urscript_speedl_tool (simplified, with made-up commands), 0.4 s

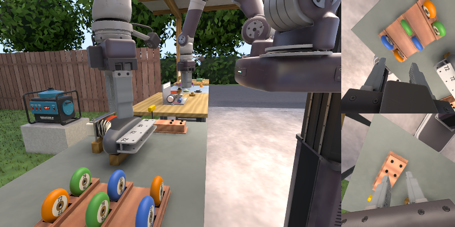R 81 101 984, 2 100 -1, 48 -1 -88, 33. L -101 79 356, 0 100 0, -51 0 86, 52. Base. Camera 353, -1 25 97, 100 2 0

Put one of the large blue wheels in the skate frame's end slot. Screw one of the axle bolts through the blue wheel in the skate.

right: speedl(in_tool([-0.125, -0.062, 0.217, -0.01, -0.02, -1.33]), a=5)
right: rq_move(165)
left: speedl(in_tool([-0.030, 0.181, 0.190, 0.00, 0.00, -1.39]), a=5)
left: rq_move(115)
set_base([0.000, 0.000, 0.000])
